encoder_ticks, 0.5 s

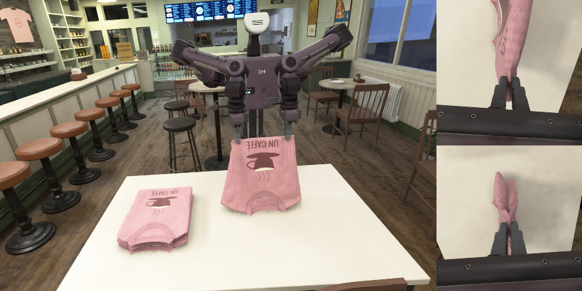R joints 123 23 -118 96 -73 29 66, 500 -102 338, 0 0 -100, -100 -7 0, 5. L joints 127 23 -122 101 -68 30 -103, 486 104 339, 0 0 -100, -100 -7 0, 7. Torso joints 831. Base. Camera 1448 -104 752, -91 -8 -42, -5 100 -7
3451,2308,701,3140,1221,2374,2797,5,3497,2311,659,3193,1272,2395,881,7,831,0,0,2048

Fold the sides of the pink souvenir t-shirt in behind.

3447,2360,715,3273,1242,2325,2883,2,3487,2359,681,3318,1284,2338,964,8,832,0,0,2048
